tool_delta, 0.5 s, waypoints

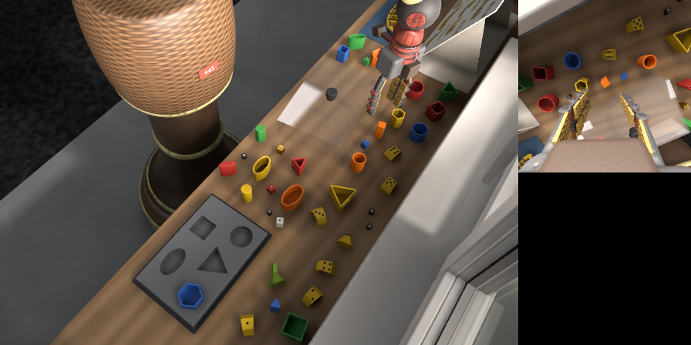R 295 812 695, -1 100 0, -85 -1 -53, 62. Base. Camera 1684, -2 85 52, 100 2 0

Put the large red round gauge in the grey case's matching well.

R459323534501500495500
